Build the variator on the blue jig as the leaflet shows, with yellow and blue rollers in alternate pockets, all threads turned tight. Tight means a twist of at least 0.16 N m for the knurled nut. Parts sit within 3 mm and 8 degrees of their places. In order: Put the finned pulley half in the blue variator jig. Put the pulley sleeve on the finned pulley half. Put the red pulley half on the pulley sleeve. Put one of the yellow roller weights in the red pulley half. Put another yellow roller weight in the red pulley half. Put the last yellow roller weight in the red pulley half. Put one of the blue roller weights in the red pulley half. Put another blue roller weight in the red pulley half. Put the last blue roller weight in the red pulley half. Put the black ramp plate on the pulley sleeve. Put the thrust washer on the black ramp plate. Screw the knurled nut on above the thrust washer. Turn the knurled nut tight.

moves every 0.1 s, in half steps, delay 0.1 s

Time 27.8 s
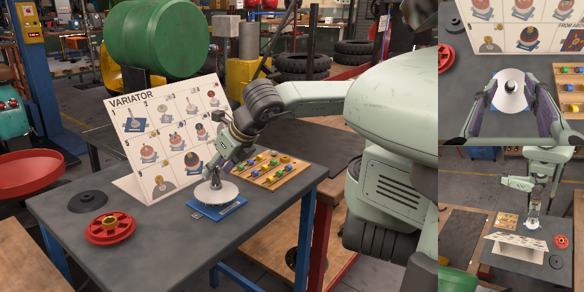C524 R497597434458582539568500573052e604564444

R493410477495492504500e486478499
R470420465495488504500
R438444456494486505500
R412480454494486505500
R402512461497488505500e409486518
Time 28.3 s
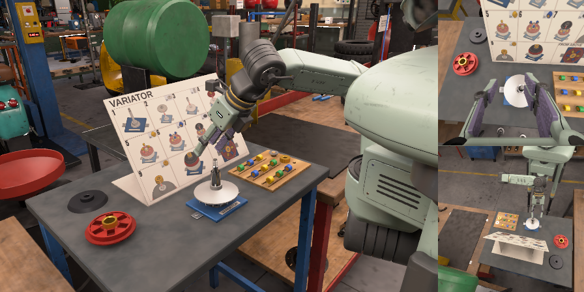C524 R489579426452582531561506579052e592556446

R400530465497490505500e396516527
R400538465497492505500e393524524
R400540465497492505500e403516513
R399540463497492505500
R400540465497490505500
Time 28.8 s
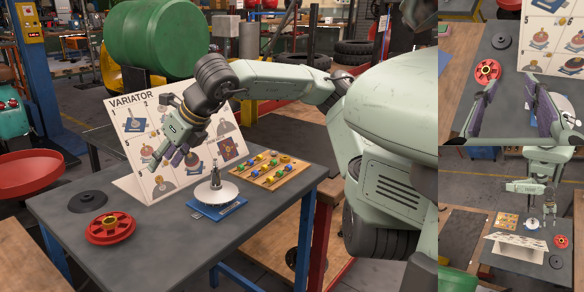C524 R465586417447581525555510583052e571558450

R403542465498490507500
R414546469498492507500
R431548475498492507500
R456538486
R481520493
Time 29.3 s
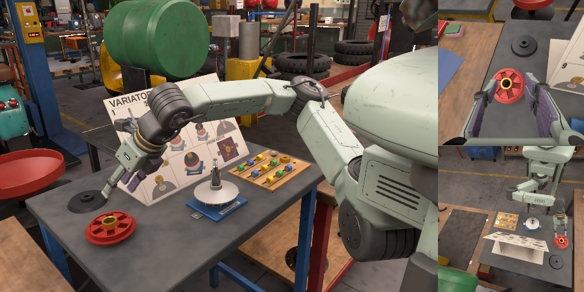C524 R441598409442579519547514587052e549562449

R496506498
R500502500498500501500
hold
R497510500500500494500
R490524498501502480500
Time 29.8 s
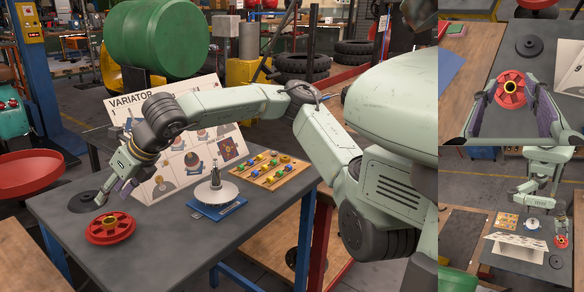C524 R439599408441579518547515587052e548563449

R483538493503504470500
R481548490504504465500
R486548493505504472500
R493544498502502485500
R500530500
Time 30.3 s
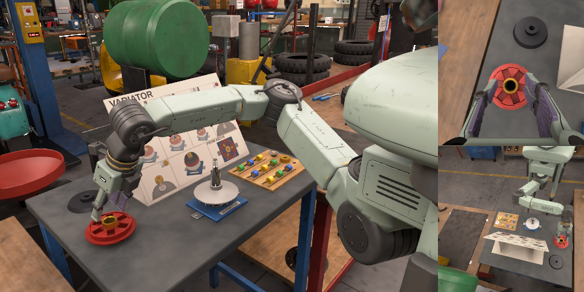C524 R435610407463590522552500586052e533561443

R500514500
R500502500500500500500
hold
hold
R500500500500500500469
hold
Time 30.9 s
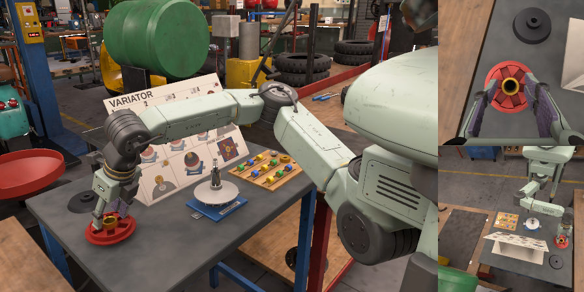C524 R435613407464591522552500586052e533562443

hold
hold
hold
R500500500
hold
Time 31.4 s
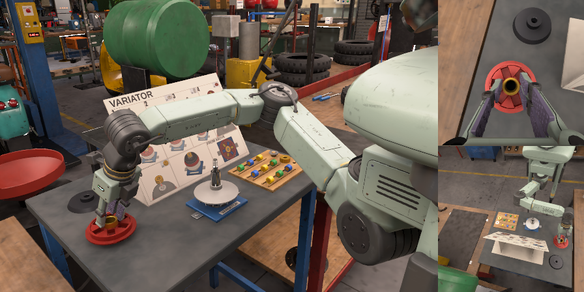C524 R435613407464591522552500586033e533562443

hold
R501484502
R504458502e502494499
R517430507e508504506
R539414517500502500500e528496510
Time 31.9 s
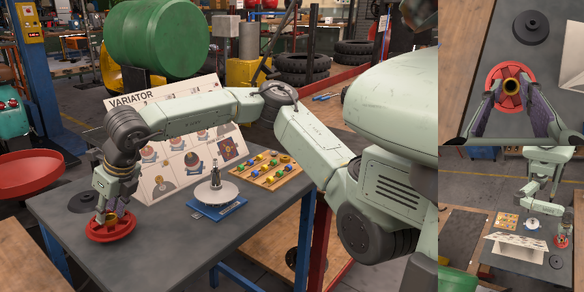C524 R436608407464591522552500586033e534562444

R561418527
R576428535500502500500
R585440540500502500500
R589450542500502500500
R595454542
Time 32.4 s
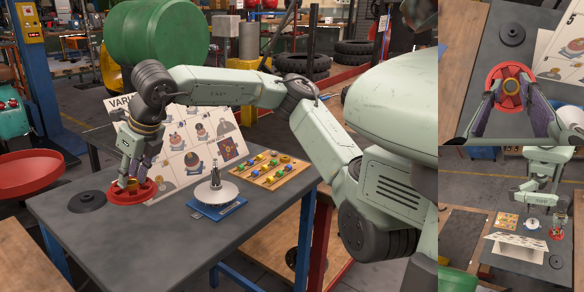C524 R454589415464591522553500585033e553558448

R595458542502502499500e587506514
R596458543e596498507
R593458543499502498500e598494500
R595458542499504498500e594502498
R596464543
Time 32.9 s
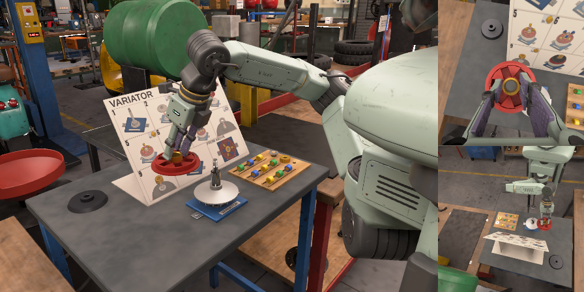C524 R479578426464591523554501584033e578558449

R585482540502502499500
R571506533e580520491
R547518520500502500500e559514491
R521512508
hold
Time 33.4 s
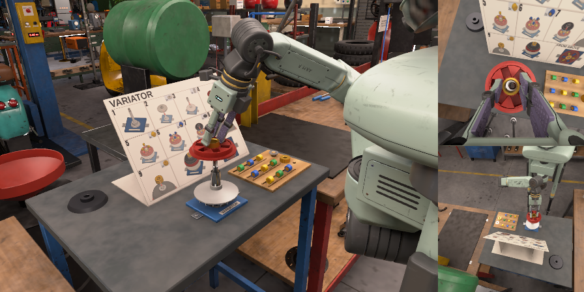C524 R496577434464590523556500583033e593562448

hold
hold
R501516502
R501536502
R501550502
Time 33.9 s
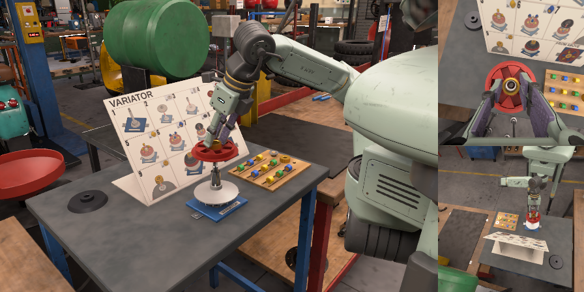C524 R497580434465591523556500583033e595565448

R500552500
R502556499
R502556499
R502548499
R502534499
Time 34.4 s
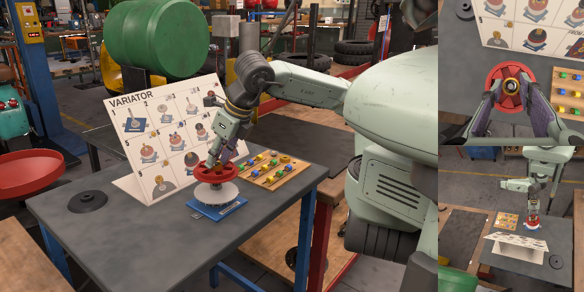C524 R497595434465591523556500583033e598572449

R500516500
hold
hold
R500502500500498500517
hold
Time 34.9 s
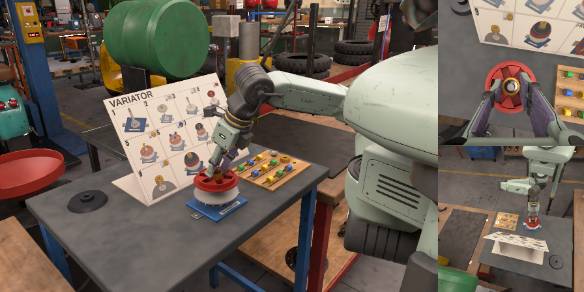C524 R497598434464591523555500583034e598573450

hold
hold
R501502502
hold
R503486500500502500500
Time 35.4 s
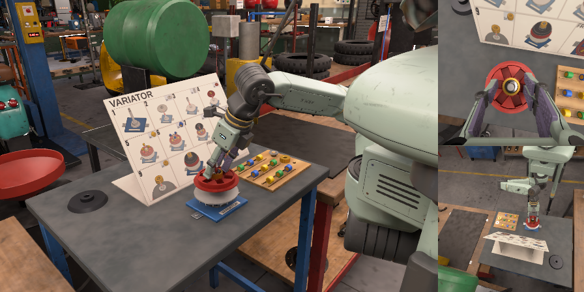C524 R497598434464590523555500583050e598574450

R507462496
R517436498503504503500e505472490
R534418505507506508500e524476485
R548436527508508509500e545498482
R551480559508508509500
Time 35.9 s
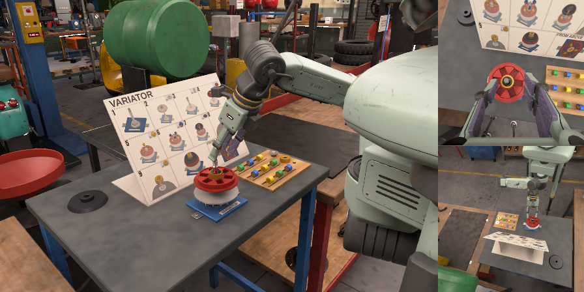C524 R504583436462588528559500581050e603569447

R551516583507508508500
R549534590507506508500
R546538590507506508500
R546538590508506506500
R545538588507506505500
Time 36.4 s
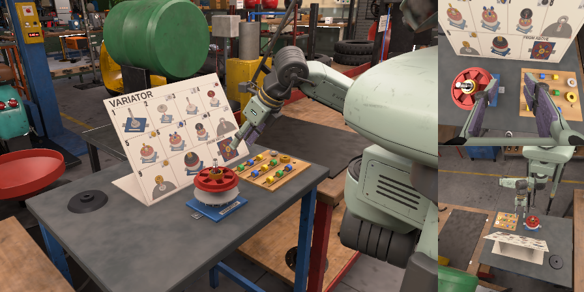C524 R515589456458584535563500578050e617583442

R546540590505506506500
R545538591507506508500
R545538588507508508500
R544536584507508508500
R541534581507506508500
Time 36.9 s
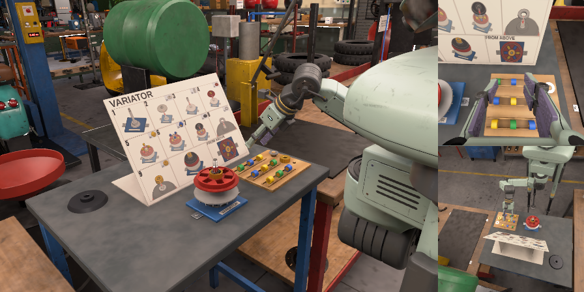C524 R529600482454579542568500574050e629602433

R531526560e507542486
R515514529503502503500e502522493
Re500506497
hold
hold
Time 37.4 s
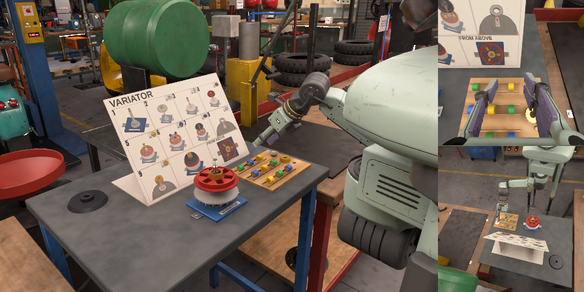C524 R533604490453576544569500573050e630608431

hold
R497508503499500498479
R492518507497500497500
R491524508497498497500
R492522507497498497500
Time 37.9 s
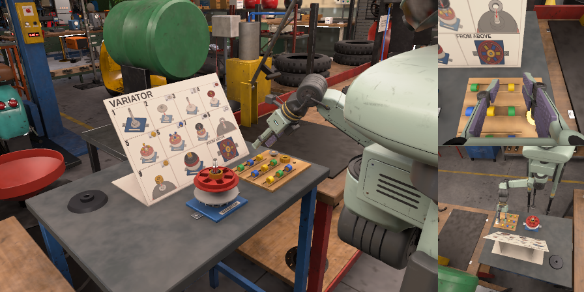C524 R532607491454578543568500573038e629608432

R495524507
R497528505
R497530503
R497528500
R500516500
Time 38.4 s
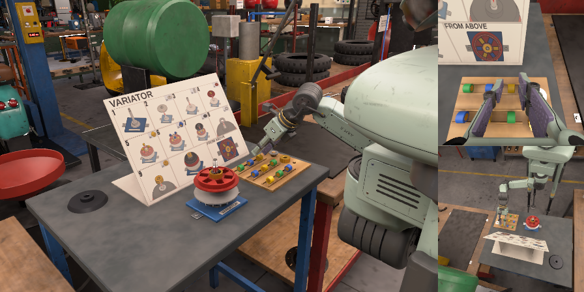C524 R531614492455578542568500573029e628612431

R500506500499500498500
hold
hold
R500500500500500500471
hold
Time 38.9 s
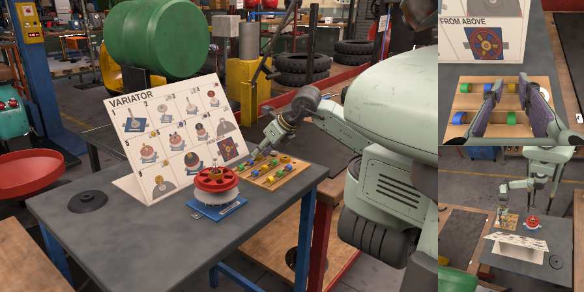C524 R531615492455579542568500573029e628612431

hold
hold
hold
hold
hold
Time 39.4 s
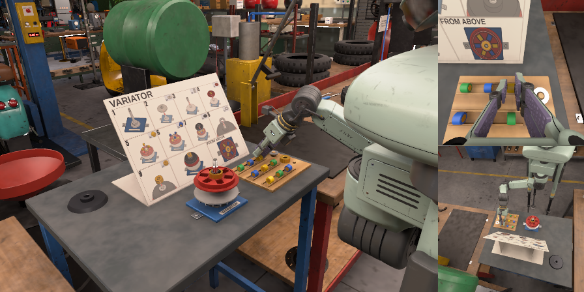C524 R531615492455579542568500573014e628612431

hold
R500496500
R497474497500498497500
R492452491498494491500
R475438474496490483500
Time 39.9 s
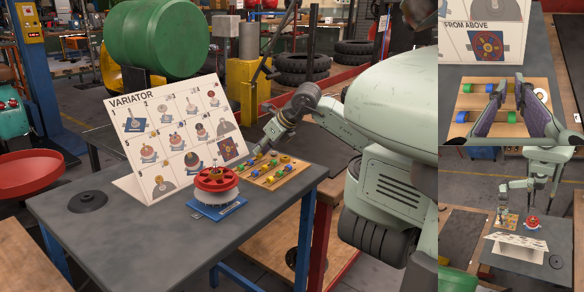C524 R530610491456580541567499574014e627607434

R455438454493486477500
R439448439492484475500
R433460436490484477500
R431468433490482479500e430416535
R428470430490482479500e432408525
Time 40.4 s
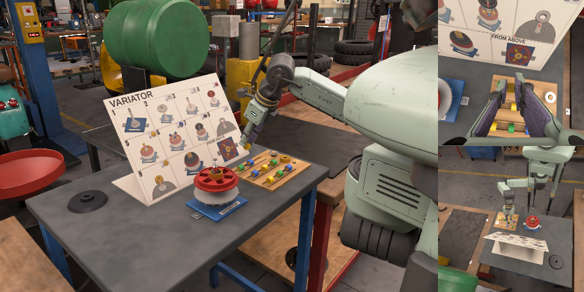C524 R517598478468590530556492582014e616589443

R431474430490484479500e426412519
R431474430489484481500e426408509
R431472427489484481500e420418506
R434470425489482481500
R439472421487482482500
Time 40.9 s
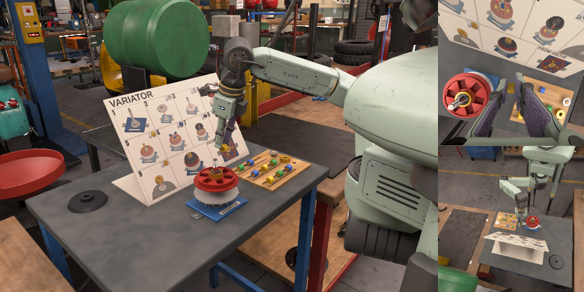C524 R496589457484597516540492591014e591562448

R443476420487482482500
R455488415486480481500
R469506418484480482500
R484532445487484485500
R493546477492490491500
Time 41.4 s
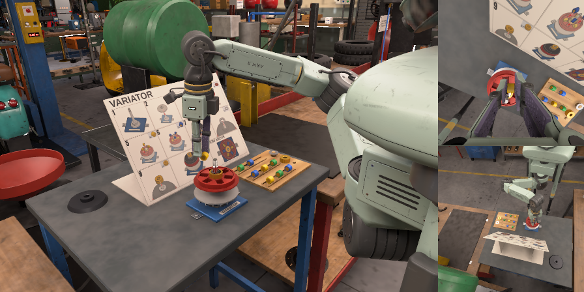C524 R486589437498600502523498597014e572557449

R500536494495496497500
R500514500497498500500
hold
hold
R500510500
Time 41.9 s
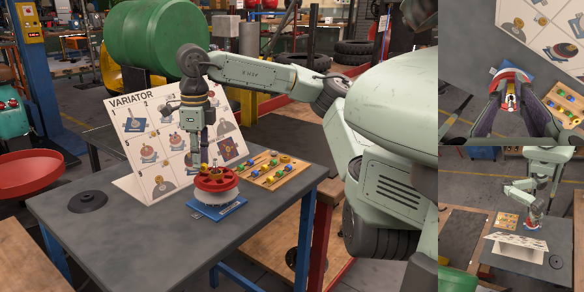C524 R486594437500600500521500598014e571559450

R500520500
R500528500500502500500
R500524500
R500516500
hold
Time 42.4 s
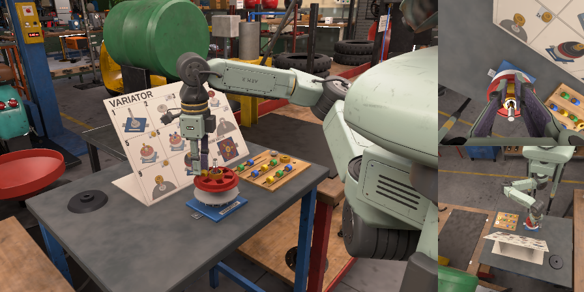C524 R486599437500600500522500598014e572562451

hold
hold
R500500500500500500510
R500500500500500500505
hold
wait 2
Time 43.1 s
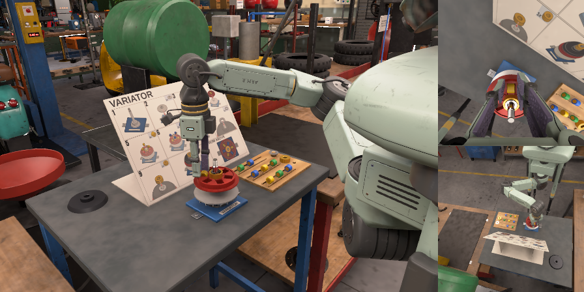C524 R486599437500600500522500598024e572562451

hold
R500496500
R501476504503504503500
R503456516508508509500
R517466546514516517500
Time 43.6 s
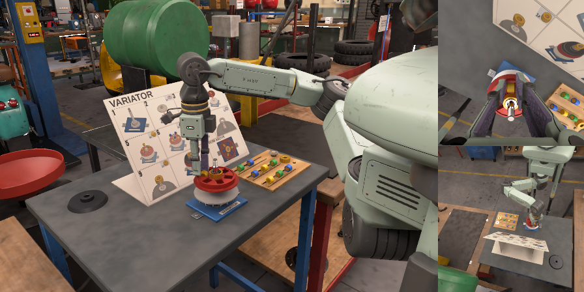C524 R486596437498600501523499597019e573559450

R533492577517522522500
R555512582518526527500
R573520572518526527500e623544489
R583520558517524525500
R589522553515524527500
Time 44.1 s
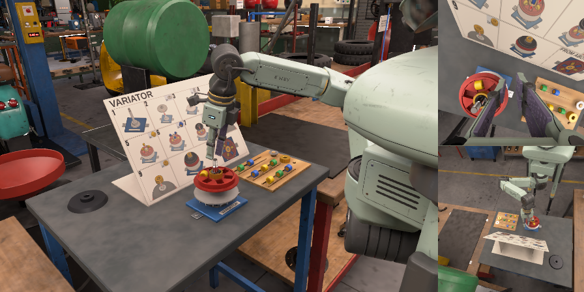C524 R499596455479596519544492589019e601567447

R592522547514522528500
R591520543514520528500
R592520542511520528500
R591520540510520526500
R584518538510518526500
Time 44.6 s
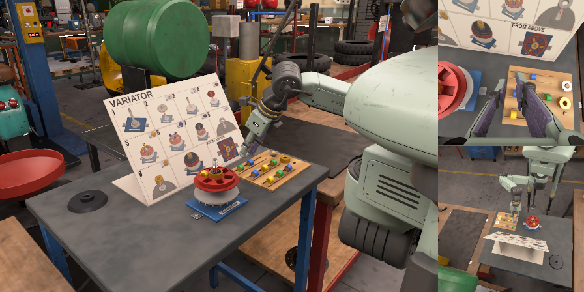C524 R523601467461585536562495578019e632587431

R569514530508514522500
R539508517505508512500
hold
hold
hold
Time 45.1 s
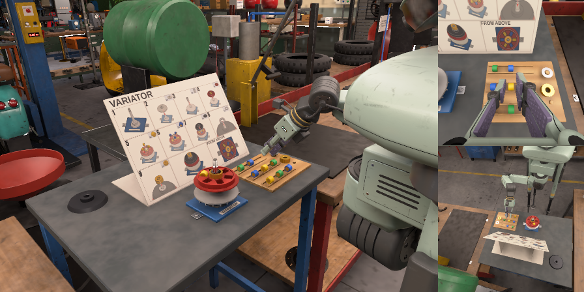C524 R535603472454577544569500572019e640597422

R492524507499498498510
R489548512
R491556511
R495548504e499540496
R498528501e502528496
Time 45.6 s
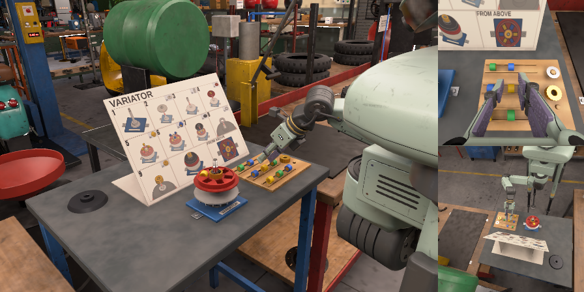C524 R533611474454578543568500573029e639601422

hold
R500500500500500500500
hold
R500500500500500500471
hold
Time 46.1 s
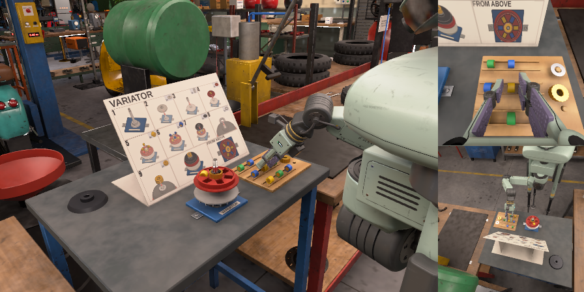C524 R533615474454578543568500573029e639605422

hold
hold
hold
hold
hold
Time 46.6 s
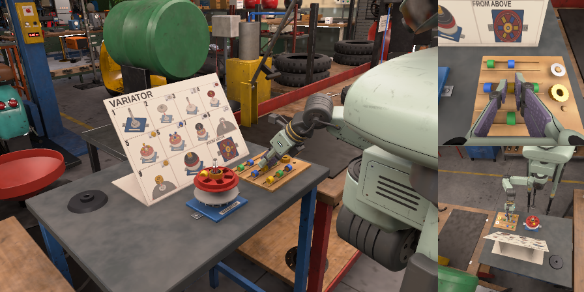C524 R533615474454578543568500573014e639605422

hold
R500496500
R497478497493508501500
R492456491483518502500
R475442474467536502500
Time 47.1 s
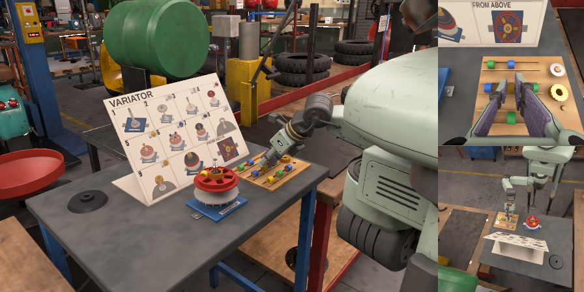C524 R533613474455578543570501572014e639603423

R459442456456554504500
R449444444452564502500
R443446438452566500500
R440450438456566496500
R439452436459570493500
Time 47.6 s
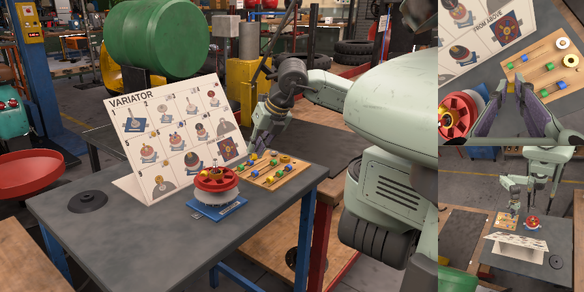C524 R521597461472592527595523521014e619572439

R441456435461574492500
R445464440465572491500
R450480446468574485500
R458498455473572484500e422452507
R476522473481554487500e446500520
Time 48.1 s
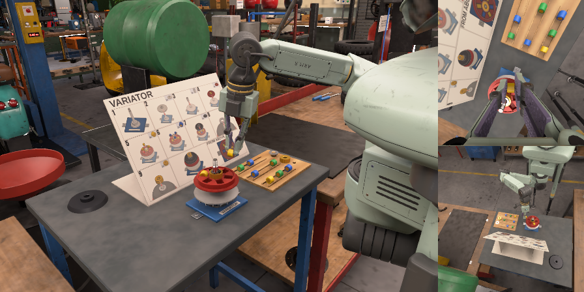C524 R507588446492599509590511458014e599552441

R489538488488534492500e475522520
R497530497495516497500e492516509
R500512500499506498500
hold
hold
